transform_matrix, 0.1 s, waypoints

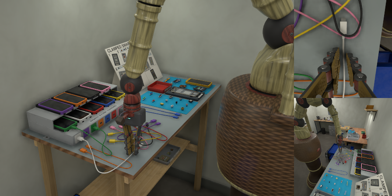R 479 189 19, -1 0 -100, -100 -5 1, 14. Base. Camera -38 994 662, 45 -80 -40, -87 -50 1
matrix: 0.053 -0.999 -0.006 0.479 -0.999 -0.053 -0.004 0.189 0.004 0.007 -1.000 0.019; gripper: 0.014
base: 0.000 0.000 0.000

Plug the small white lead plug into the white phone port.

matrix: 0.053 -0.999 -0.009 0.479 -0.999 -0.053 -0.007 0.189 0.006 0.009 -1.000 0.017; gripper: 0.000
